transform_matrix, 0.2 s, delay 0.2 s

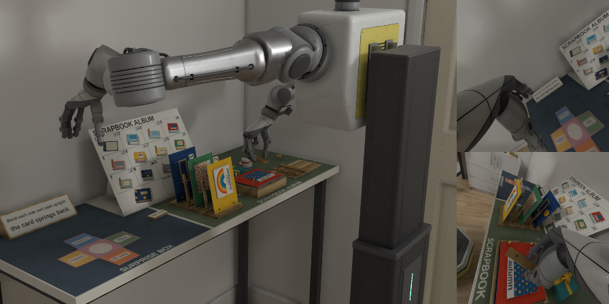R 534 -311 113, -13 -3 -99, 53 85 -10, 18, tips 16 33 134, 26 68 135, 7 68 135, -11 47 61. L 574 419 339, 0 0 -100, -100 0 0, 104, tips 9 10 133, 25 -112 135, 6 -113 135, -11 -113 131. Base. Camera -681 1415 766, 59 -75 -29, -79 -62 0
right matrix: -0.841 0.525 -0.133 0.534 0.533 0.845 -0.031 -0.311 0.096 -0.096 -0.991 0.113; gripper: 0.018; thumb: 0.016 0.033 0.134; index: 0.026 0.068 0.135; middle: 0.007 0.068 0.135; ring: -0.011 0.047 0.061
left matrix: -0.003 -1.000 0.002 0.574 -1.000 0.003 0.004 0.419 -0.004 -0.002 -1.000 0.339; gripper: 0.104; thumb: 0.009 0.010 0.133; index: 0.025 -0.112 0.135; middle: 0.006 -0.113 0.135; ring: -0.011 -0.113 0.131
base: 0.000 0.000 0.000

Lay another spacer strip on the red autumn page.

right matrix: -0.999 0.034 -0.004 0.535 0.034 0.999 -0.001 -0.232 0.004 -0.001 -1.000 0.103; gripper: 0.003; thumb: 0.014 0.040 0.133; index: 0.025 0.064 0.135; middle: 0.007 0.063 0.134
left matrix: -0.003 -1.000 0.003 0.574 -1.000 0.003 0.002 0.420 -0.002 -0.003 -1.000 0.338
